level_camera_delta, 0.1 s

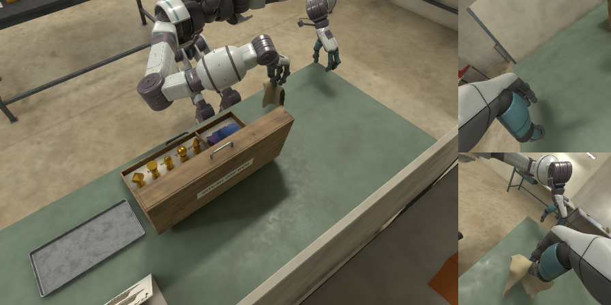R 176 879 1062, 0 100 -1, 75 0 66, 0, tips 22 48 153, 30 68 155, 5 65 154. L 420 924 1240, -1 100 1, -59 -1 81, 60, tips 21 -18 153, 30 -98 155, 6 -99 155. Base. Camera 1056, -3 79 61, 100 4 0

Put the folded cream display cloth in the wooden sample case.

R490500482500503500500t503526490i499482492m501493497 L500500500t500500500i500501500m500500500 B500500500
